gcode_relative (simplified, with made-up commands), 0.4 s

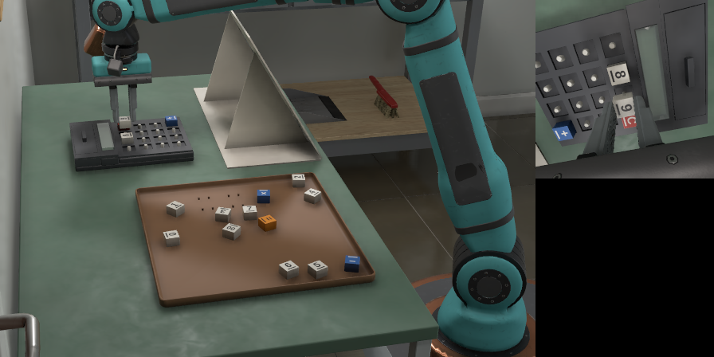R 748 -302 68, 0 0 -100, 100 4 0, 22. Base. Camera 821 1364 791, -19 -86 -46, -98 21 2

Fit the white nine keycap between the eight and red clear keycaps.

G91 G1 X0.4 Y0.1 Z-14.2 A0.0 B0.0 C0.0 S0.0
